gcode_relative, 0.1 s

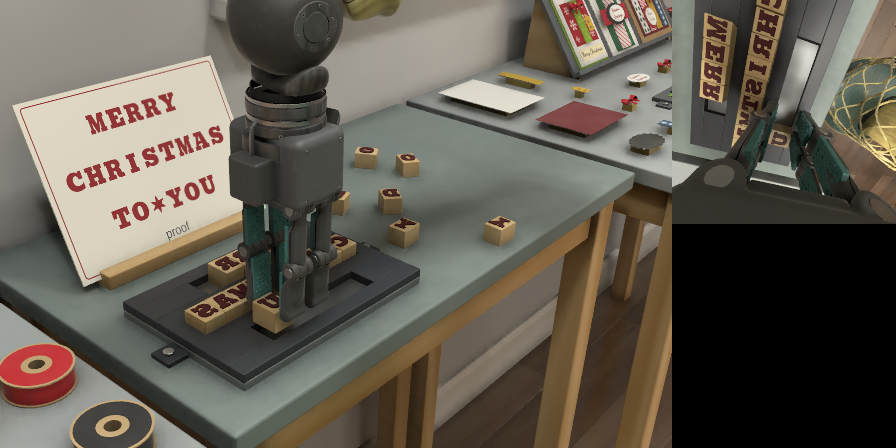R 493 264 813, 0 0 -100, -91 -41 0, 27. Camera -105 499 1195, 81 -38 -45, -41 -91 2

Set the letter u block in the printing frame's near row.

G91 G1 X-0.1 Y0.5 Z-3.9 A0.0 B0.0 C0.0 S0.0
